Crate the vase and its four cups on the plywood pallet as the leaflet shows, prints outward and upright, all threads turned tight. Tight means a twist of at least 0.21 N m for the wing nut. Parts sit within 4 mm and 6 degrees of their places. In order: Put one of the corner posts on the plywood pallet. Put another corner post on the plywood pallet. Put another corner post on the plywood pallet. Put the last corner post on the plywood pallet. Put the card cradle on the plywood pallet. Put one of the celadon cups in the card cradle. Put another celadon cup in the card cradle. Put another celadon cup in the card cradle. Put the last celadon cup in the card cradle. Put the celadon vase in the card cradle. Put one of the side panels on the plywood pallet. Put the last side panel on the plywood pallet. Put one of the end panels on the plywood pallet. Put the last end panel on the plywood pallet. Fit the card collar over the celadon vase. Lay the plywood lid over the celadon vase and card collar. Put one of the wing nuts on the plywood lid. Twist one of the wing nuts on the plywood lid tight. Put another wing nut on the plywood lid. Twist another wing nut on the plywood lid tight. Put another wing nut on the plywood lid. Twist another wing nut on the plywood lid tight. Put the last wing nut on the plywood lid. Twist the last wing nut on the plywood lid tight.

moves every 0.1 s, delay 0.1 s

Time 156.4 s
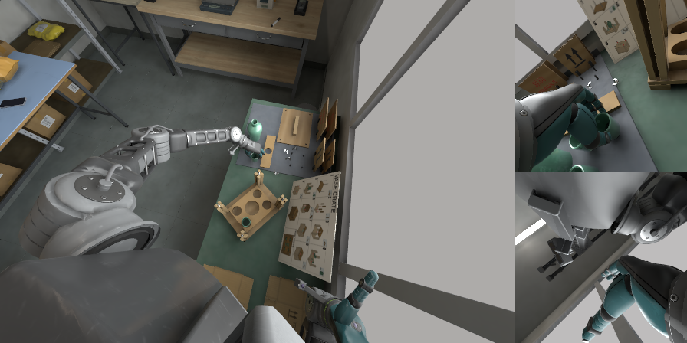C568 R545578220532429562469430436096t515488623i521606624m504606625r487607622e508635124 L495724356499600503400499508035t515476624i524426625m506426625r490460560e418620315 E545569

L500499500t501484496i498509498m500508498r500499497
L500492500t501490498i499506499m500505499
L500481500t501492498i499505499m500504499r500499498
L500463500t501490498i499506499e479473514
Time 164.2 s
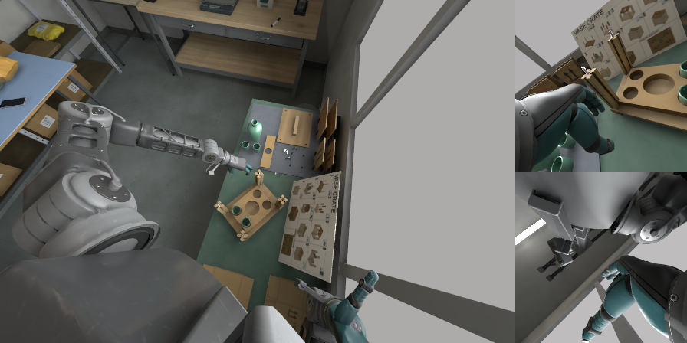C568 R545578221532429562469430436096t515488623i521606624m504606625r487607622e508635124 L478704326500600500400500491057t515489624i524417626m507417625r490460566e387597313 E545569

L502501527500469500500e490526475
L502500531500466500500e493533470
L502501533500465500500
L501502533501464501500
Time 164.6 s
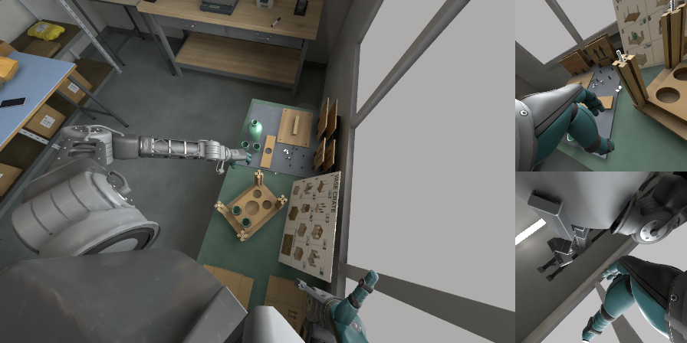C568 R545578220532429562469430436096t515488623i521606624m504606625r487607622e508635124 L479704338500600499415500448057t515489624i524417626m507417625r490460566e384609302 E545569

L501502532501464501500
L502502531500464500500
L502502531500464500500
L503503532500464501500
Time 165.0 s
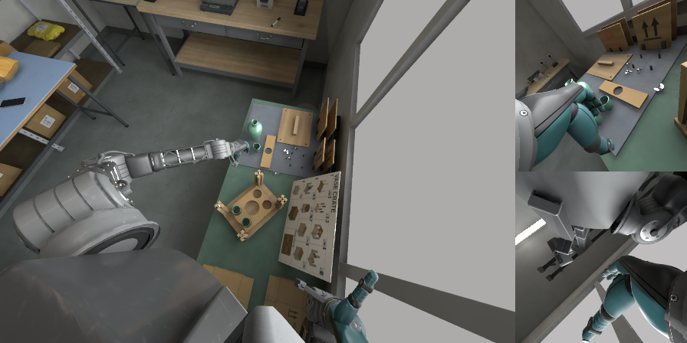C569 R545577226532429562469430436096t515488623i521606624m504606625r487607622e507634129 L479704355501600499446500416057t515489624i524417626m507417625r490460566e387621298 E545569

L504504531500465501500e540532487
L504504531501465501500e544527493
L503505531501465501500e548523498
L504506530500465501500
